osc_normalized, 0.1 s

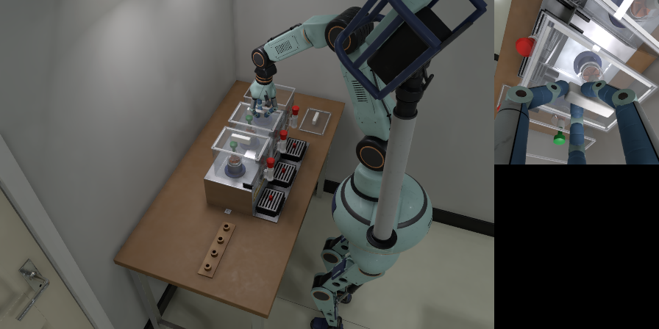R 434 -153 1051, 6 0 -100, 100 1 6, 18, tips 0 -20 145, 12 8 146, -14 9 146. Base. Camera 21 1034 2078, 26 -64 -72, -94 -35 -2

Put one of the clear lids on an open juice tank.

[0.000, 0.000, 0.000, 0.000, 0.000, 0.000, 0.83, 0.006, -0.049, 0.017, 0.102, 0.045, 0.056, -0.097, 0.032, 0.044, 0.000, 0.000, 0.000]
